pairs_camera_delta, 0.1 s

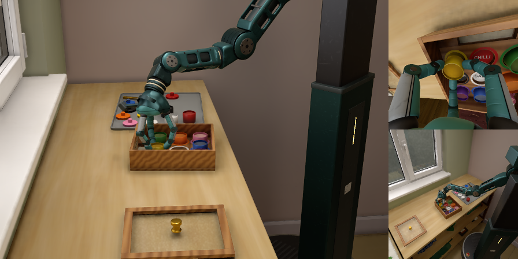R -111 45 1618, 7 99 15, 66 -16 73, 41, tips 0 -29 152, 25 14 152, -25 14 152. Base. Camera 710, 0 -93 -37

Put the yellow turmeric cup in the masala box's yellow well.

position x=+0 y=+11 z=+5 rotation rx=+1.1 ry=-0.3 rz=+0.6 grip=-15 thumb thumb_x=+0 thumb_y=+10 thumb_z=-3 index index_x=-11 index_y=-7 index_z=-4 middle middle_x=+13 middle_y=-7 middle_z=-5 | base forward=+0 left=+0 turn_left=+0.0
